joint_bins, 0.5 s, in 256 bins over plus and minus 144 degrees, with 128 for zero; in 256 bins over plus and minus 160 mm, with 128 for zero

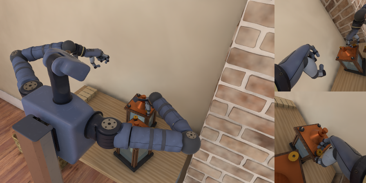R joints 89 68 -92 125 68 -53 33, 488 -207 1076, 4 2 -100, 86 51 5, 33, tips 15 23 124, 24 71 125, 6 71 126, -10 41 62, -22 40 55. L joints 98 66 -72 128 83 -46 27, 479 115 1282, 33 -34 -88, -62 63 -47, 18, tips 17 -24 106, 17 -70 108, 6 -44 74, -10 -40 66, -21 -39 60. Torso joints 780. Base. Camera -450 -606 1994, 71 36 -61, 51 -86 7

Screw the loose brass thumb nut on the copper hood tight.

122 124 136 112 164 122 67 88 128 128 128 128 128 128 128 128 128 128 128 130 128 128 130 128 128 128 128 128 128 128 48 128 128 128 128 128 128 128 128 128 128 128 128 128 128 128 129 128 128 128
